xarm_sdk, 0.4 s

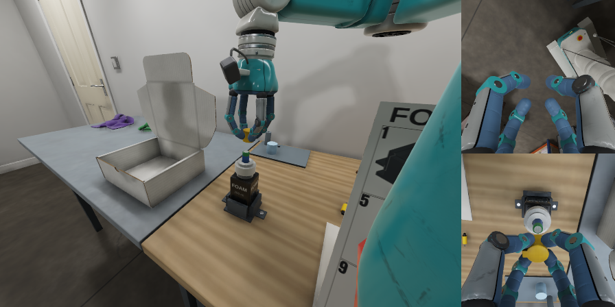R 320 -301 192, 2 3 -100, 88 -48 0, 16, tips 0 -15 122, 14 0 121, 0 15 122, -15 0 122. L 420 200 258, -1 0 -100, 16 -99 0, 30, tips 0 21 123, 21 0 123, 0 -22 123, -21 0 123. Base. Head -46 26. Camera 141 -66 292, 63 -64 -44, -72 -70 0
right.set_servo_cartesian([319.7, -301.0, 191.7, -179.9, -2.1, 61.5])
right.set_gripper_position(107)
right.move_thumb(0.0, -14.7, 121.9)
right.move_index(13.8, 0.0, 121.1)
right.move_middle(0.0, 14.5, 121.8)
right.move_ring(-15.3, 0.0, 122.0)
left.set_servo_cartesian([420.0, 200.3, 258.1, -179.9, 0.3, 9.3])
left.set_gripper_position(200)
left.move_thumb(0.0, 21.4, 122.8)
left.move_index(21.4, 0.0, 123.4)
left.move_middle(0.0, -21.6, 123.2)
left.move_ring(-21.4, 0.0, 123.3)
base.move(0.0, 0.0, 0.0)
head.move(-45.7, 26.3)

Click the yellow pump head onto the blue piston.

right.set_servo_cartesian([318.6, -294.6, 179.2, -180.0, -2.6, 61.8])
right.set_gripper_position(4)
right.move_thumb(0.0, 5.8, 109.4)
right.move_index(-13.4, 0.0, 101.9)
right.move_middle(-1.0, -15.0, 101.1)
right.move_ring(14.9, 0.0, 100.3)
left.set_servo_cartesian([419.7, 200.2, 258.2, -179.9, 0.3, 9.3])
left.set_gripper_position(201)
left.move_thumb(0.0, 20.9, 123.0)
left.move_index(21.6, 0.0, 123.6)
left.move_middle(0.0, -21.7, 123.4)
left.move_ring(-21.6, 0.0, 123.2)
